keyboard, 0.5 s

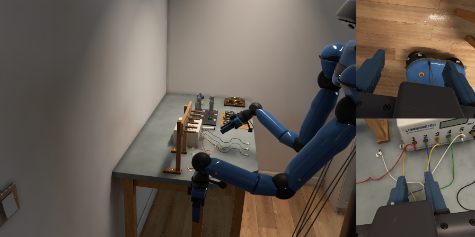R 285 764 1738, -75 65 13, 17 0 99, 29. L 107 831 1073, 0 100 0, 25 0 97, 94. Base. Camera 888, 1 37 93, 100 -3 0

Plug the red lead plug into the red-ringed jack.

R> d9 r10 l1 z37
